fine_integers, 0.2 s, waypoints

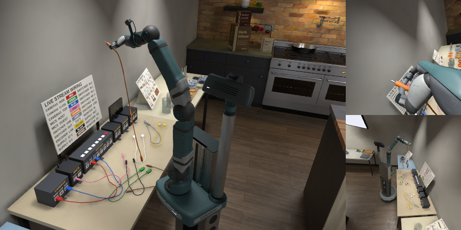R 231 -346 1691, 80 -43 -43, -51 -85 -10, 1, tips 18 34 106, 19 56 108, 6 46 62. Base. Camera 752 862 2043, -53 -70 -48, -81 58 3
23146,-34636,169106,23825,-7434,15521,135,1823,3422,10630,1860,5560,10791,648,4555,6217,0,0,0

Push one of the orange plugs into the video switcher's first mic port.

23145,-34708,169083,23742,-7476,15445,0,1887,3975,10381,1970,4909,10447,650,4465,6307,24,0,3
